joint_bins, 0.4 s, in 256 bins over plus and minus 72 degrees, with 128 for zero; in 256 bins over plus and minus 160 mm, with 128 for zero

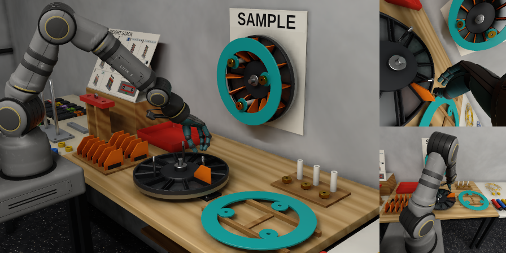R joints 50 24 22 114 19 5 -58, 483 -220 939, 1 -25 -97, 100 3 0, 16, tips 13 25 105, 17 53 105, 3 54 105. Torso joints 576. Base. Camera -351 -1185 1430, 61 73 -31, 76 -65 -4

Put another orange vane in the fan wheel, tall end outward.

138 126 156 138 126 127 117 51 128 128 128 128 128 128 128 128 128 128 128 128 128
